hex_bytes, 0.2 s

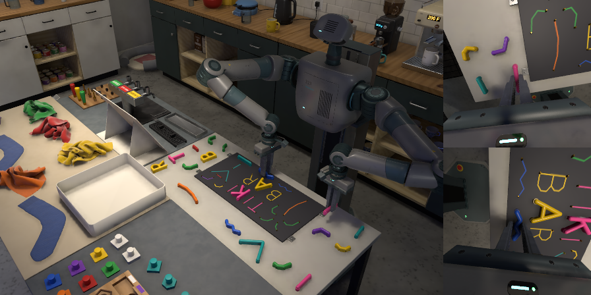R 189 1140 1439, -3 100 -2, -78 -3 -63, 25. L 425 1107 1163, 0 100 0, -63 0 78, 10. Base. Camera 1171, -1 57 82, 100 1 0

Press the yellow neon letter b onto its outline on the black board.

6FD87D715800800800CD895DA207DD7FC8027EFFFF800800800
